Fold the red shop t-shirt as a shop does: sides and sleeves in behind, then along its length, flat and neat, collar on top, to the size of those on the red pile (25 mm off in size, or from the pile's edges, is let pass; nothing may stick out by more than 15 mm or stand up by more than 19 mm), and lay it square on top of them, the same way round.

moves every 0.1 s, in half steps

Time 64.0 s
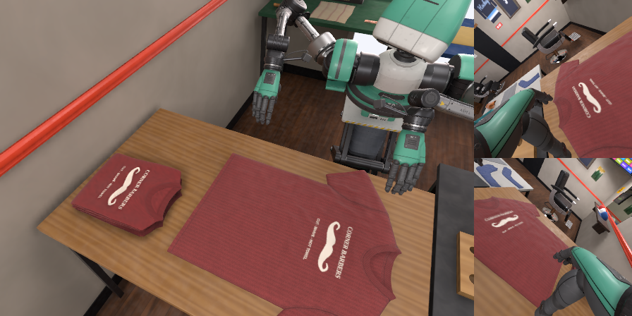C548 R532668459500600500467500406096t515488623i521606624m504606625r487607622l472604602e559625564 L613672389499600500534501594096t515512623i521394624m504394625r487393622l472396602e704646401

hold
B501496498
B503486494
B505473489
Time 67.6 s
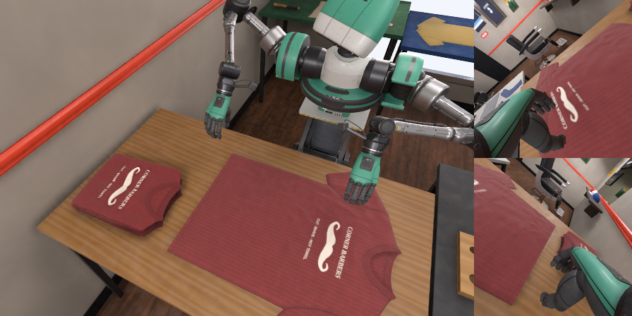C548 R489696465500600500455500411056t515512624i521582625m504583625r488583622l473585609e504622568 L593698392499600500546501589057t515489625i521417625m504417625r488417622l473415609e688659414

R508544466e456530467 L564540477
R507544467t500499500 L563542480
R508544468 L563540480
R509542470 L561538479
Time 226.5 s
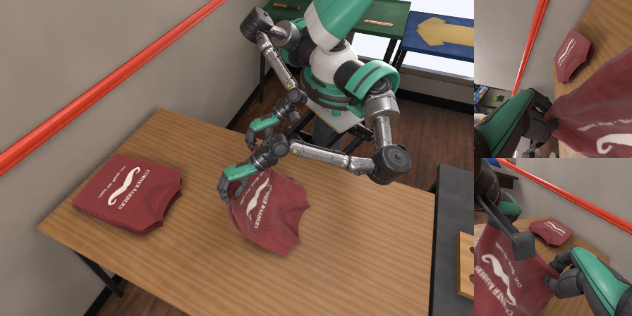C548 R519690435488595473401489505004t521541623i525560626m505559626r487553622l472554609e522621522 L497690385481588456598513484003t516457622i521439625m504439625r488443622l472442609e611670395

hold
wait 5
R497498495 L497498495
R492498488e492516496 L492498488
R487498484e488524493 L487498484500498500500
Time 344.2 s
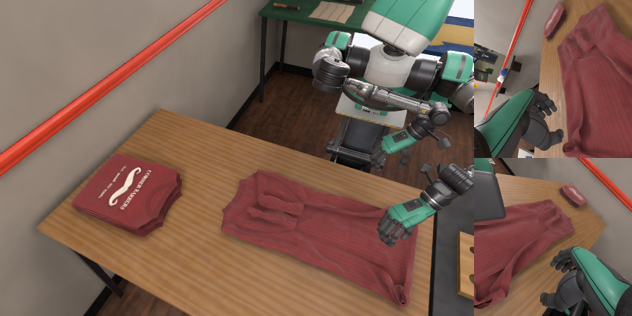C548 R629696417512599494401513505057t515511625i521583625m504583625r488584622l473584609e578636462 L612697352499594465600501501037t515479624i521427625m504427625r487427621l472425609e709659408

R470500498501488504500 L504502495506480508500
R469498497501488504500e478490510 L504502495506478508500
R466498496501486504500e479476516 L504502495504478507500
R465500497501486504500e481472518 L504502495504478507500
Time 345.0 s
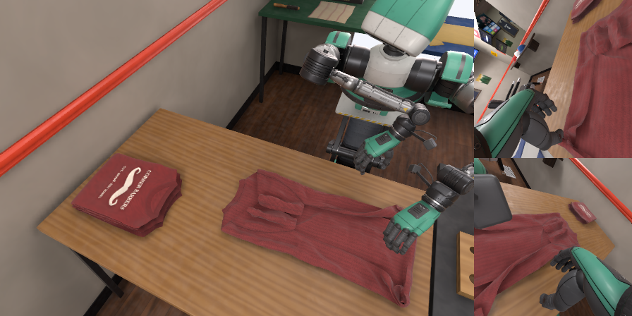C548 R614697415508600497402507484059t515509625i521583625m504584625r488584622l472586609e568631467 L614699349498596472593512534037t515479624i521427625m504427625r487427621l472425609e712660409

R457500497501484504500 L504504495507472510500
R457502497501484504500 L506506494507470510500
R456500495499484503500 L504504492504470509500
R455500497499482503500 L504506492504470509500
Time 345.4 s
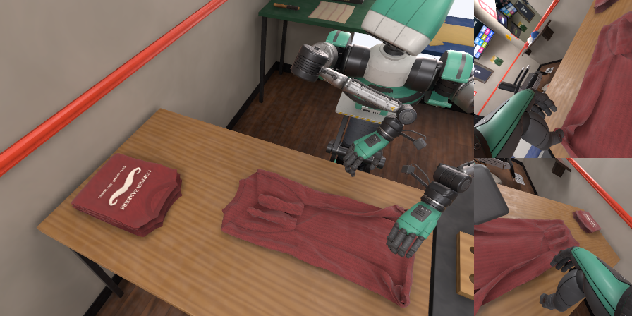C548 R605697414506600499404505473059t515509625i521583625m504584625r488584622l472586609e561630471 L615700348496597476583517553037t515479624i521427625m504427625r487427621l472425609e713660409

R453500495501482504500 L506506494507468510500
R452502496501484504500 L506504494507468510500
R455502497501484504500 L504502492504468509500
R452502496499482503500 L504504492504468509500e493498497
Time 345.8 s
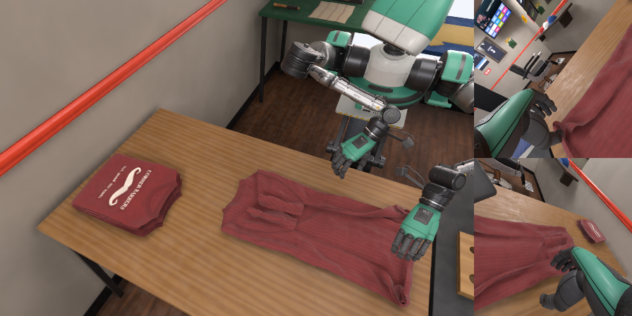C548 R595697414503600500408503461059t515509625i521583625m504584625r488584622l472586609e553630476 L616701347494598479567520571037t515479624i521427625m504427625r487427621l472425609e713662409

R452500496499482503500 L504506492504466509500
R452500496499484503500 L503506493506466508500
R452500496499484503500 L503504493506466508500
R450502497499482503500 L504504492506466508500
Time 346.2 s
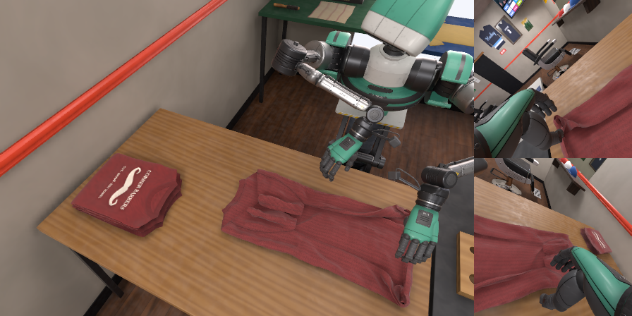C548 R585698412501600500414501449059t515509625i521583625m504584625r488584622l472586609e546631483 L616702345493598481546520586037t515479624i521427625m504427625r487427621l472425609e710662408

R450502497499482503500 L504506492506466508500
R452502496501484502500 L504508495504466507500
R452504496501486502500 L504506495504466507500
R452504496500484500500 L503506493503466508500
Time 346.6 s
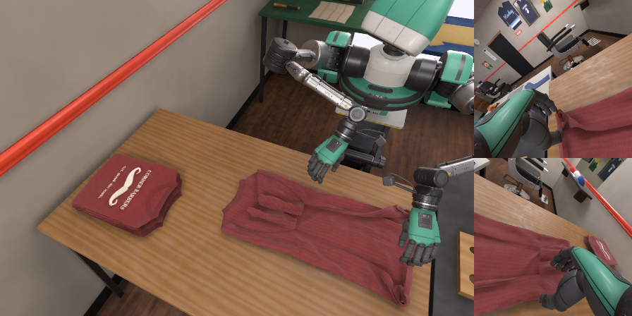C548 R575698412500600500421500439059t515509625i521583625m504584625r488584622l472586609e540633490 L617704344491598483522519596037t515479624i521427625m504427625r487427621l472425609e707664408

R453504498500484500500 L503506493503466508500
R453506498498486501500 L503506493504466507500e476498497
R453508498498486501500 L503506493504466507500
R453510498500486500500 L503506493503466505500
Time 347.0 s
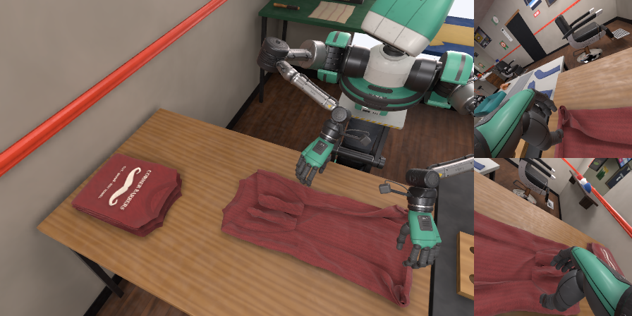C548 R565700411500600500428500431059t515509625i521583625m504584625r488584622l472586609e534636497 L618705342490598483497517599037t515479624i521427625m504427625r487427621l472425609e702664407

R453510498501486502500 L503506493503468505500
R456514498501486502500 L502506496503468505500
R457514497500486500500 L504506495503468505500
R458516499500488500500e488508525 L501506494502468506500
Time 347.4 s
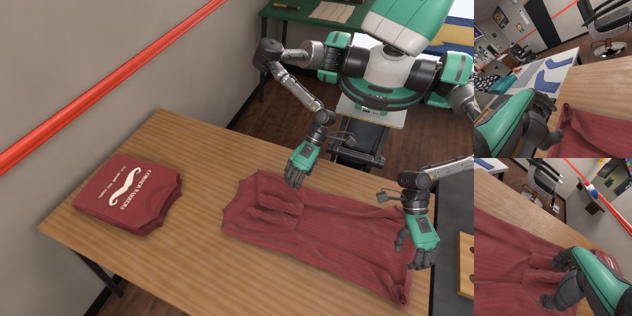C548 R555703410500600501436500424059t515509625i521583625m504584625r488584622l472586609e531639502 L619707341490598483473514595037t515479624i521427625m504427625r487427621l472425609e696665407

R458516499500488500500 L501506494502470506500
R458516499500488500500 L502506496502470503500
R460516498500488500500 L502506496502470503500
R463516498498490501500 L501506494502472503500
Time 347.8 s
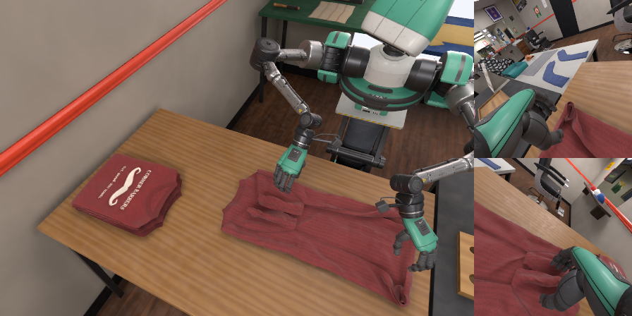C548 R547706409500600501443501418059t515509625i521583625m504584625r488584622l472586609e528642507 L619708340490598482452511587037t515479624i521427625m504427625r487427621l472425609e689666407

R464518500498490501500 L501506494502474503500
R466518499500490500500 L502504496502474503500e469494504
R467516498500492500500 L501504497502474503500
R468514499500492500500 L501502497502476503500
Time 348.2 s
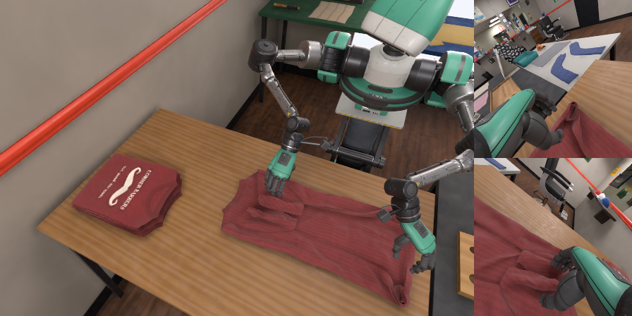C548 R540710409500600500448500414059t515509625i521583625m504584625r488584622l472586609e527644509 L619709339490598482436508577037t515479624i521427625m504427625r487427621l472425609e682666408

R471516500500492500500 L501506497502478503500
R473514499500492500500 L502504496502478503500
R474514498500492500500 L501504497501480502500
R476512499500494500500 L501504497501482502500
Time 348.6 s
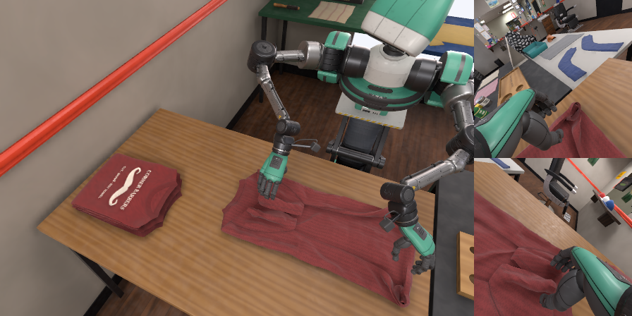C548 R534713408500600500454500411059t515509625i521583625m504584625r488584622l472586609e526646511 L619710338491598483425505566037t515479624i521427625m504427625r487427621l472425609e676666410

R478512500500494500500 L501504497501482502500
R483508499 L501502497501486502500
hold
hold
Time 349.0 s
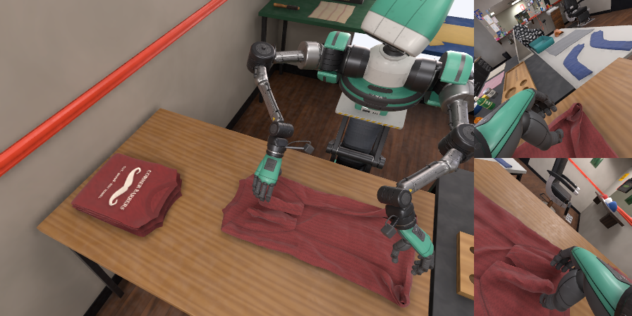C548 R530715408500600501456501410059t515509625i521583625m504584625r488584622l472586609e526648512 L619711337492598482419503558037t515479624i521427625m504427625r487427621l472425609e672666411

hold
hold
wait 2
R503498501
Re501492502
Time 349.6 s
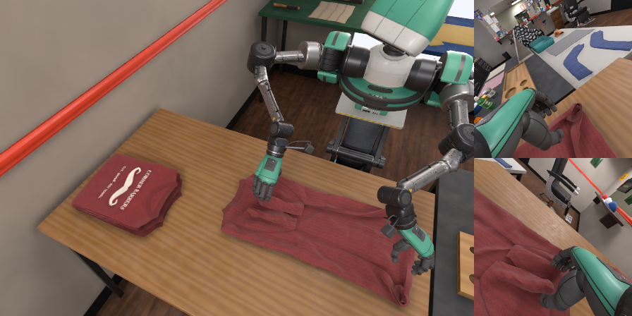C548 R530715408500600500456500410059t515509625i521583625m504584625r488584622l472586609e526648512 L619711337492598482419504559037t515479624i521427625m504427625r487427621l472425609e672666411

hold
hold
R498506501t500503500i500498500m500498500r500498500l500498500
R499512498t500505500i500495500m500495500r500495500l500495500
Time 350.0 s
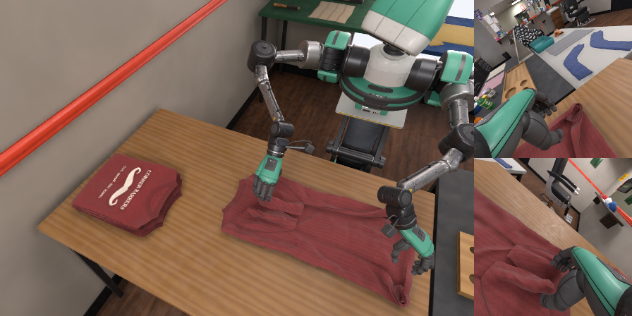C548 R530715408500600500456500410058t515510625i521583625m504583625r488584622l472586609e526647511 L619711337491598482419503559037t515479624i521427625m504427625r487427621l472425609e672666411

R499518498t500505500i500495500m500495500r500495500
R499520498t500499500i500499500m500499500r500496500l500497500
R499522498t500507499i500496500m500498500
R499522498497498499500t500501500i500499500
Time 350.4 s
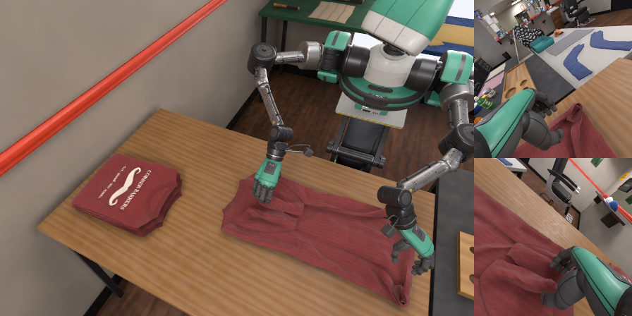C548 R530719408500600501456500410050t515514625i521579625m504579625r488579622l472581609e526648510 L619711337491598482419504559037t515479624i521427625m504427625r487427621l472425609e672666411

R497524499t500505500i500497500
R498526501t500499500i500501500
R500524500
R500524500i500501500
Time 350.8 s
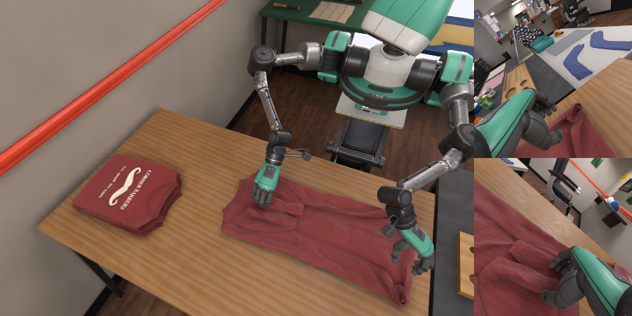C548 R530725407500600499457500410046t515516624i521578625m504578625r488578622l472581609e526651510 L619711337491598482419504559037t515479624i521427625m504427625r487427621l472425609e672666411

R500522500
R500520500
R501518502e501500494
R499514503
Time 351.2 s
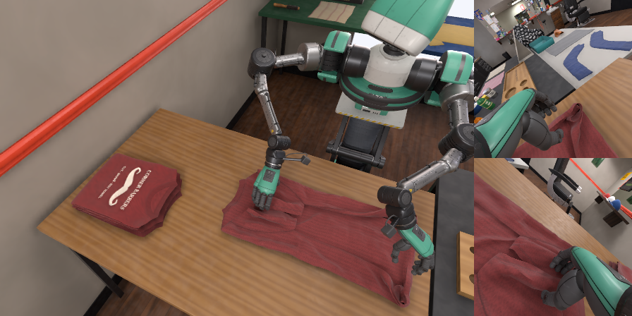C548 R530729407500600499457500410047t515516624i521578625m504578625r488578622l472581609e526652509 L619711337492598482419504559037t515479624i521427625m504427625r487427621l472425609e672666411

R500506500
hold
hold
L501500502
hold
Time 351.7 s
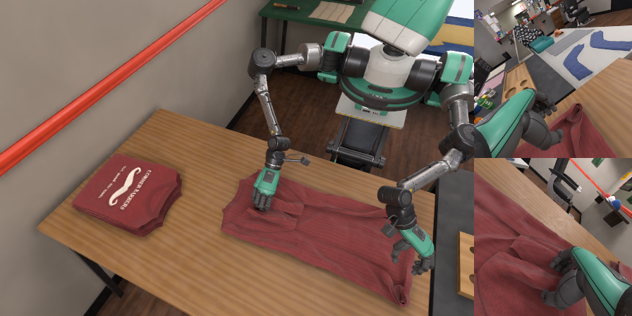C548 R530730407500600499457500410047t515516624i521578625m504578625r488578622l472581609e526652508 L619711337491598482419504559037t515479624i521427625m504427625r487427621l472425609e672666411

Rt500503500i500497500m500497500r500497500l500498500
Rt500506500m500498500r500494500l500493500
Rt500502500i500498500m500498500r500498500l500499500
Rt500506499i500497499m500498499r500496500l500496500
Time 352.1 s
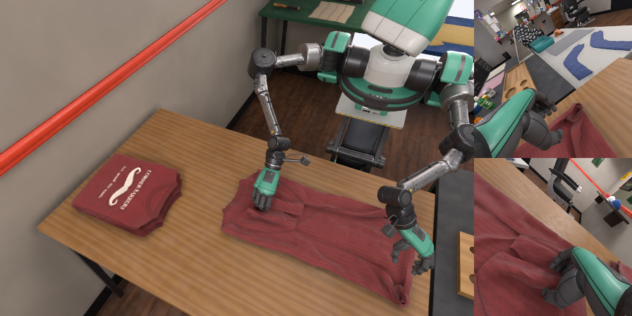C548 R530730407500600499457500410041t515520624i521575625m504575625r488574622l472577609e526652508 L620711337491598482419504559037t515479624i521427625m504427625r487427621l472425609e672666411

Rt500502500i500497500m500497500r500498500l500498500
Rt500503500i500498500m500499500r500495500l500495500
Rt501509499i500495500m500498500l500496500
Rt500501500i500499500m500499500r500499500l500498500
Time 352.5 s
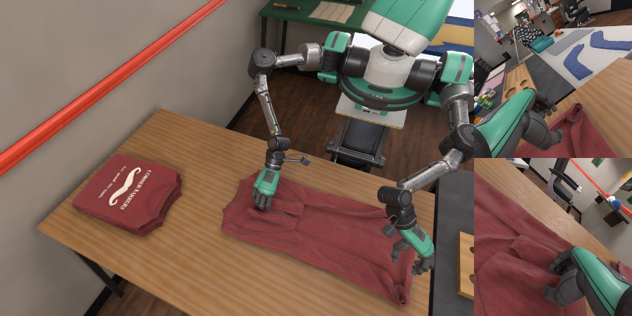C548 R530730407500600499457500410030t516526624i521570625m504573625r488570622l472572609e526652508 L620711337491598482419504559037t515479624i521427625m504427625r487427621l472425609e672666411

Rt500507499i500496500m500497500r500497500l500497500
Rt499498500i500499500m500497500r499500500l501500500
Rt500506499i500496500m500499500r500497500l501497500
Rt501513497i500492498m500497499r500497500l500497500
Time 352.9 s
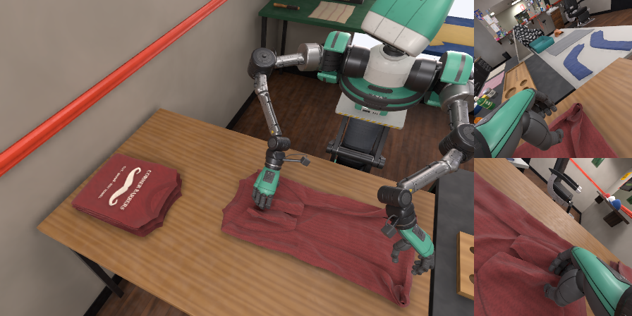C548 R530730407500600499457500410024t515530623i521567625m504570625r487568622l473570609e526652508 L620711337491598482419504559037t515479624i521427625m504427625r487427621l472425609e672666411

Rt502520494i500490497m500495498
Rt502520493i500489497m500493498r500497500l500497500
Rt502516494i500491498m500494499r500497500l500497500
Rt502514494i499490497m500494499r500497500l500497500
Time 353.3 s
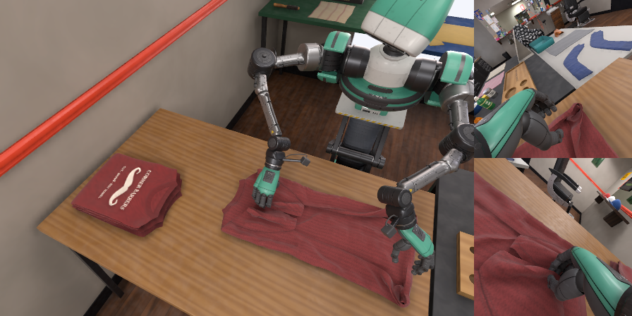C548 R530730407500600499457500410001t517546619i521560624m504563623r487564622l472566610e526652508 L619711337491598482419504559037t515479624i521427625m504427625r487427621l472425609e672666411

Rt502515493i499488496m500495499r500497500l500497500
Rt502517492i499486495m500495499r500496500l500496500
Rt502518491i499485495m500495499
Rt503519490i499483494m500495499r500497500l500497500
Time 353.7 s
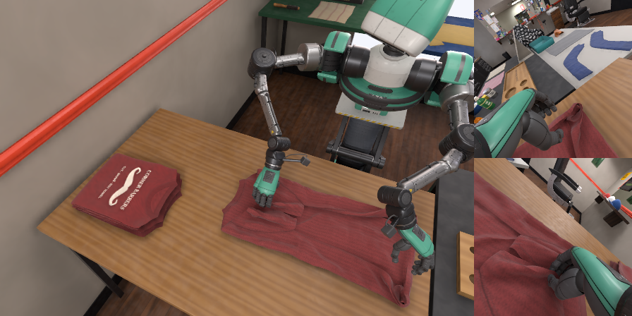C548 R530730407500600499457500410000t516547620i520561624m504559623r487559622l472561610e526652508 L619711337491598482419504559037t515479624i521427625m504427625r487427621l472425609e672666411

Rt503519490m501495499r500498500l500498500
Rt503520489i500482493m501494498r500498500l500498500
Rt503521489i500481493r500498500l500498500
Rm500494498
hold
Rt503522488i500480492r500499500l501499500
Rm500493497l501498500
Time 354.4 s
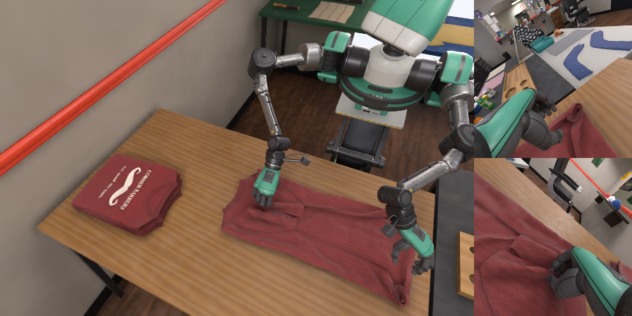C548 R530730407500600499457500410000t516547620i522560625m504558624r487556622l472558610e526652508 L620711337491598482419504559037t515479624i521427625m504427625r487427621l472425609e672666411

Rr500499500
Rr500499500
Rr500499500
R501498502
R502488503
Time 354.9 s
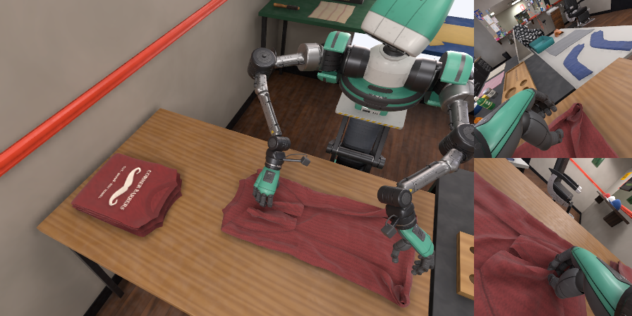C548 R530730408500600499457500410000t516548620i524559625m504558624r487555622l473557609e526652508 L619711337491598482419503559037t515479624i521427625m504427625r487427621l472425609e672666411

R504474507
R507464510t503522488
R508462512
R510462515503502501500r500499500
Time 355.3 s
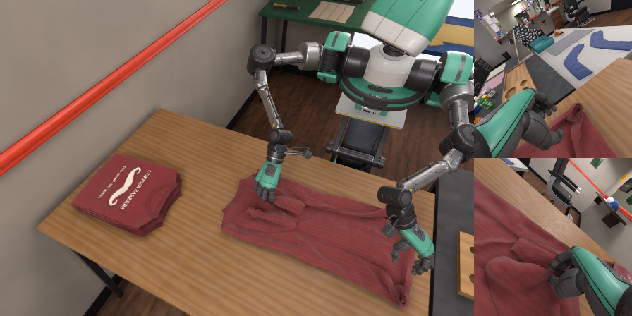C548 R531723410500600499457499410000t516548620i524559625m504558624r487555622l473557609e526650512 L620711337491598482419503559037t515479624i521427625m504427625r487427621l472425609e672666411

R511460517i496481492m501492497l500499500
R512460518
R513460520
R515462523e498482526
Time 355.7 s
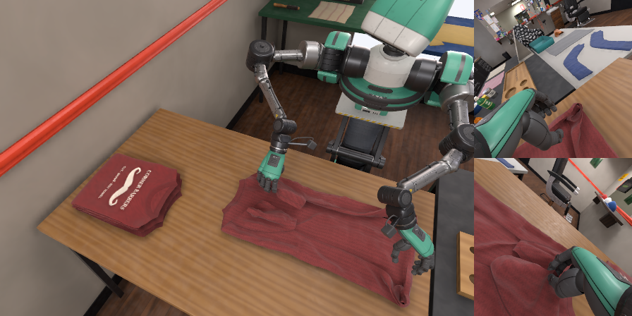C548 R534715414500600500456500410000t516548620i524559625m504558624r487554622l473556609e525648516 L620711337491598482419503559037t515479624i521427625m504427625r487427621l472425609e672666411

R518466527
R521468532502500499500
R523468538503500498500
R525466541505500497500
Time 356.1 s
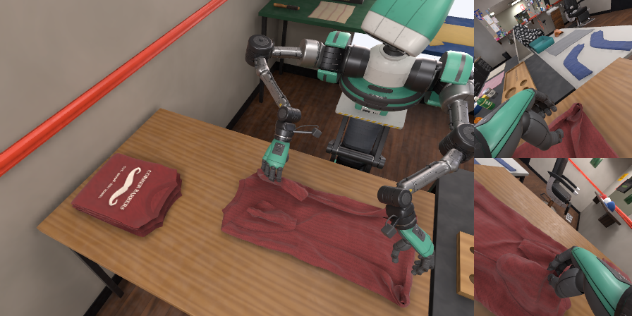C548 R538708421501600501456501410000t516548620i524559625m504558624r487554622l473556609e524646522 L619711337491598482419503559037t515479624i521427625m504427625r487427621l472425609e672666411

R527468544505500497500
R530472549508500497500
R531476551508500497500
R531480551508500497500
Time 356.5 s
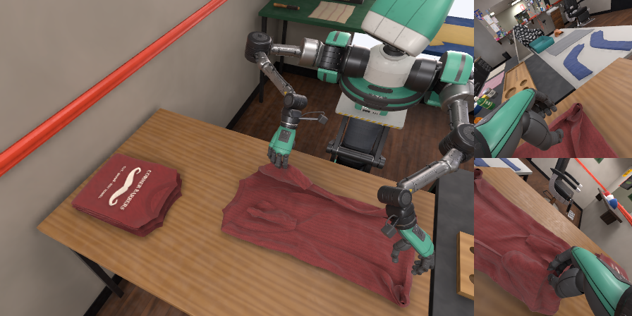C548 R544703431502600506456506410000t516548620i524559625m504558624r487554622l473556609e524646530 L620711337491598482419503559037t515479624i521427625m504427625r487427621l472425609e672666411

R530486552508500494500
R530494552510500493500
R529502551511500495500e502504525
R529512551513500494500e503502522
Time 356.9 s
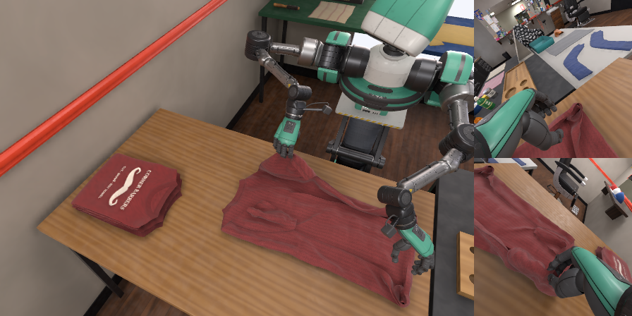C548 R551702443506599512456514411000t516548620i524559625m504558624r487554622l473556609e524647536 L619711337491598482419503559037t515479624i521427625m504427625r487427621l472425609e672666411

R529520551514500493500
R528524549514500493500
R525528548514500493500
R523532545513500494500
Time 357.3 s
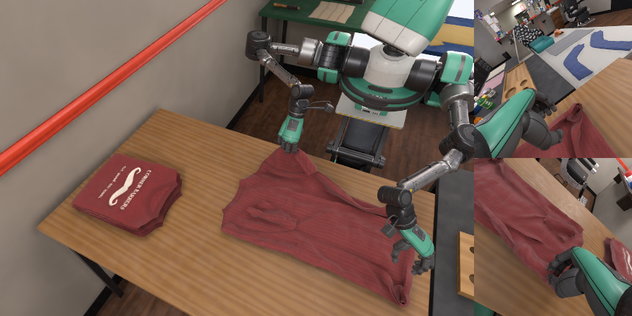C548 R556708453511597522457525413000t516548620i524559625m504558624r487554622l473556609e524649541 L620711337491598482419503559037t515479624i521427625m504427625r487427621l472425609e672666411

R522532541509500496500
R519532536506500498500
R515532531503500498500
R512536526
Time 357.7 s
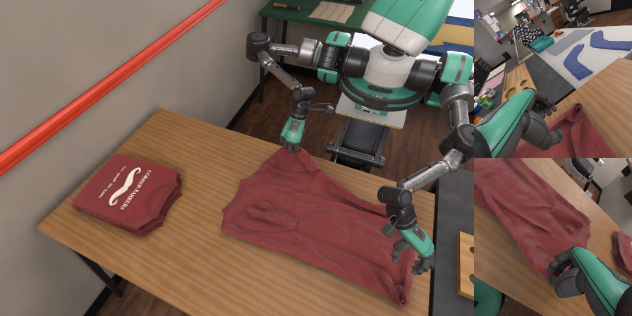C548 R560714460512596526458528414000t516548620i524559625m504558624r487554622l473556609e525653544 L620711337491598482419503559037t515479624i521427625m504427625r487427621l472425609e672666411

R511538524502500499500
R512540521
R510540519502500499500
R508538516
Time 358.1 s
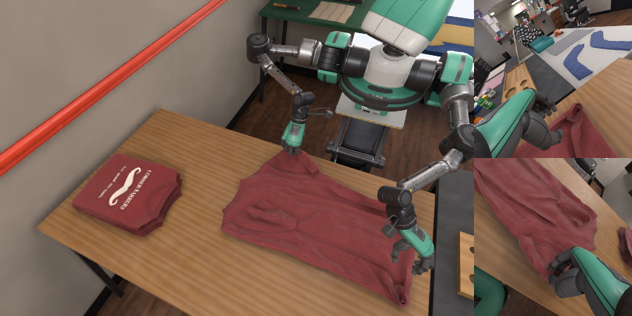C548 R562723465513595527458530414000t516548620i524559625m504558624r487554622l473556609e525656547 L620711337491598482419503559037t515479624i521427625m504427625r487427621l472425609e672666411

R506536513
R505534511
R504530509
R503518505
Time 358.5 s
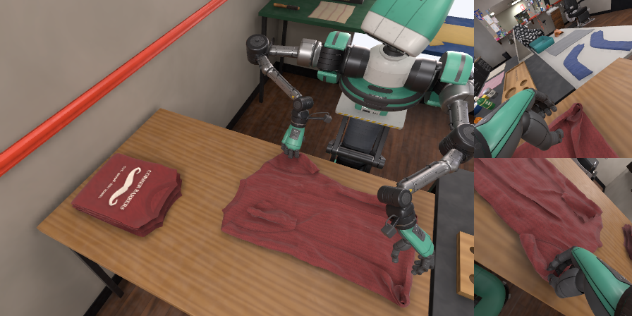C548 R563730467513595527458530414000t516548620i524559625m504558624r487554622l473556609e525658548 L619711337491598482419504559037t515479624i521427625m504427625r487427621l472425609e672666411

hold
hold
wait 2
R498504501
R499506503i496481492
